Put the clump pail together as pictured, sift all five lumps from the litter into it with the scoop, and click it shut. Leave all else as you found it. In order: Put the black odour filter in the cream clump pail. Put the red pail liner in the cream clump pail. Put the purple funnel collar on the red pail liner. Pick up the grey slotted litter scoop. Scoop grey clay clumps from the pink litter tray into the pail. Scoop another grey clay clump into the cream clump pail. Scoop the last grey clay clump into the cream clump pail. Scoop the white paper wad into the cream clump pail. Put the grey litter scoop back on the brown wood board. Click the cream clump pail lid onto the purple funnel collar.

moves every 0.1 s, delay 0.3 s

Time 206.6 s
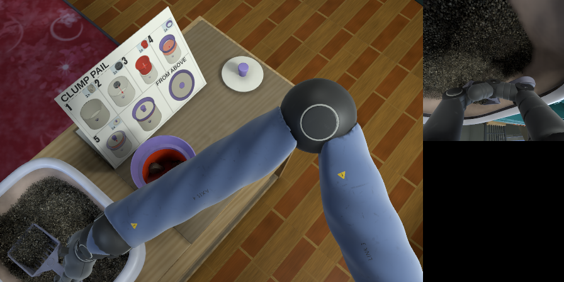C567 R406767279444583495501494400000t500497666i515477622m485532678e544640318

R507486506506507508500i500497496
Ri500499500
hold
R499499499501500501500
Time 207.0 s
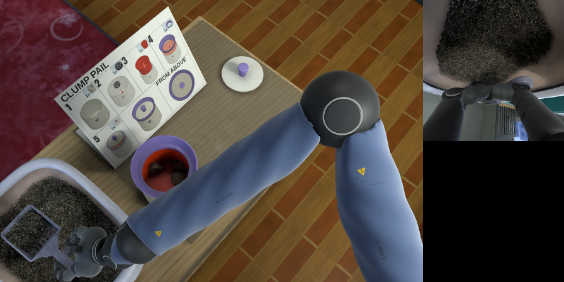C567 R410760284432573511489505401000t500496666i515472615m485531678e549635317

R500498499
hold
hold
hold
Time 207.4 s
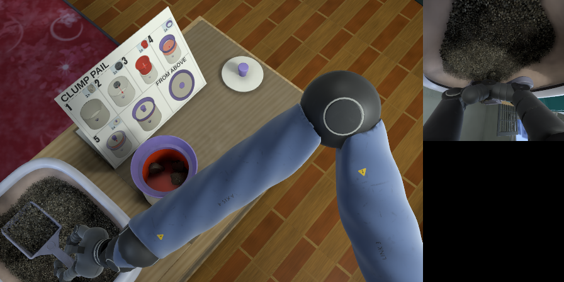C567 R409760285432572512489506401000t500496666i515472616m485531678e549635317

hold
hold
hold
R494498491
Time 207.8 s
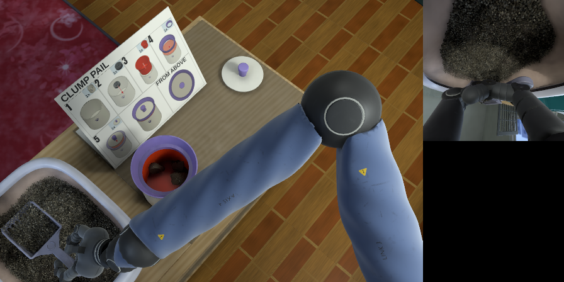C567 R409760285432572512489506401000t500496666i515472616m485531678e549635317

R491499488
R506499505e509503505
R521498523e529504515
R504497502500500500500e504502503
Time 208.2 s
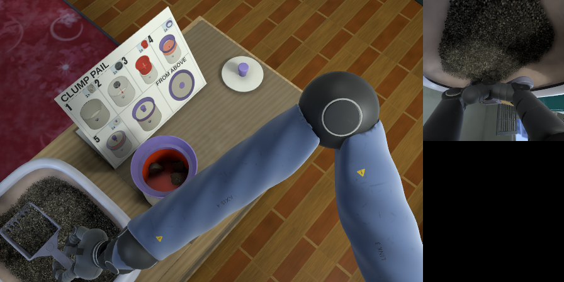C567 R407760282432572512489506401000t500496666i515472616m485531678e546635316

R480499472499500499500e470500487
R494501487498500496500e492501497
R528500525497500495500e538503519
R519497512495500495500e521502511
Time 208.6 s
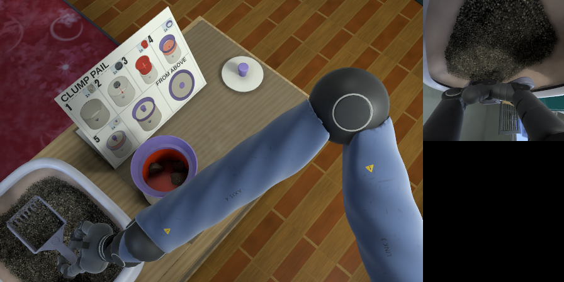C567 R410759284432572512489506401000t500496666i515472616m485531678e551635318

R483498470494500495500e470499486
R485501475495499494500e477500490
R522501519496499494500i500504505e529503515
R527498525496500496500i500506506
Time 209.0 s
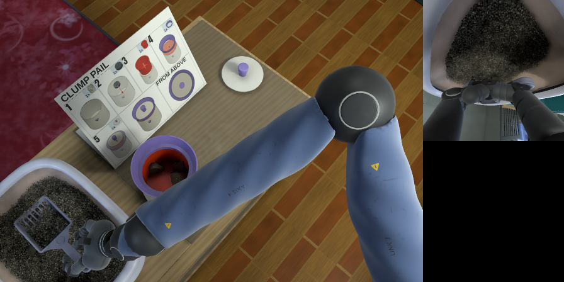C567 R411760282437578506489499401000t500496665i515472616m485531678e548635316

R489498482i500506507e480503493
R476500471i500505506
R508501509i500502503e514503508
R525497530502500503500i500498499
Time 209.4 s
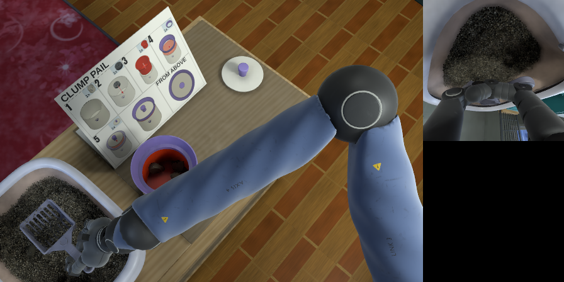C567 R413760283442581502489494401000t500496665i515477621m485531678e550635317

R496496498504500507500e495503500
R466499467507500508500e457501481
R484500494510500509500e489503497
R518498533510500510500i500497495e534509521
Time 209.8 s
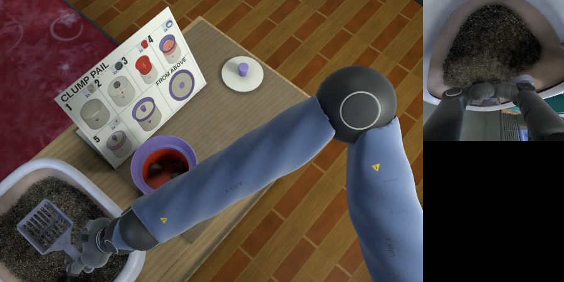C567 R416760287440580503489496401000t500496665i515478623m485531678e555635319

R509495518506501509500i500496493e514508512
R473497473504501506500i500495492e461504484
R475500474i500497494e469502487
R514500518i500499498e525505514
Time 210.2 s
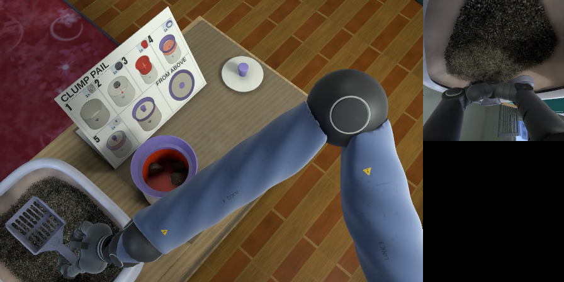C567 R412759288430570513489507401000t500496665i515474618m485531678e553636319

R528497528498500499500i500501502e538504520
R499498486493499494500e490499495
R480500461491499489500e466495481
R504499491490500486500e502497499
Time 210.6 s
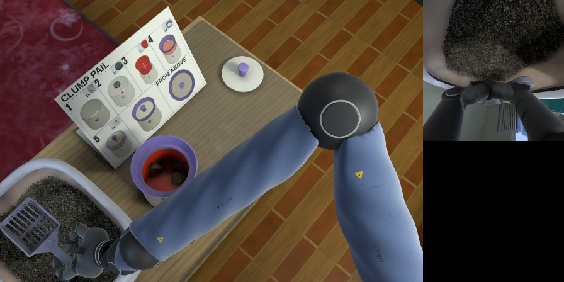C567 R412759289429569514488509401000t500496665i515473616m485531678e553636319

R536495531488500485500e543501520
R518490515488500488500e517501509
R476490471491500491500e465500484
R480496479497500495500e476500489
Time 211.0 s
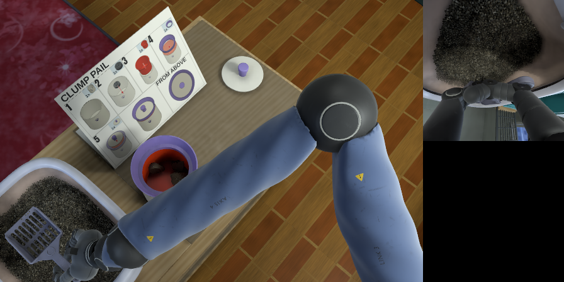C567 R414759286443582503489496401000t500496665i515474617m485531678e554634318

R519501522502500500500e527503514
R521503520506500507500e526505516
R483506476509500512500e474505491
R473507472512500513500
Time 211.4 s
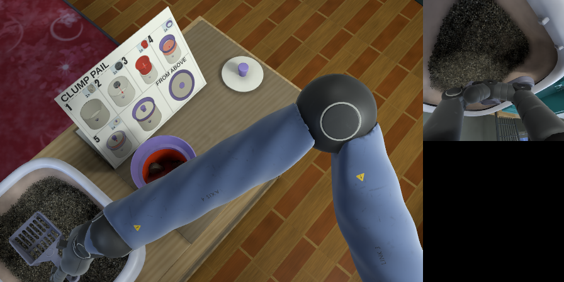C567 R413758285449586498488491401000t500496665i515474617m485531678e552633317

R504503516513500513500e516507512
R515497527509500511500e527507518
R493497494e489505498
R480500473499500499500
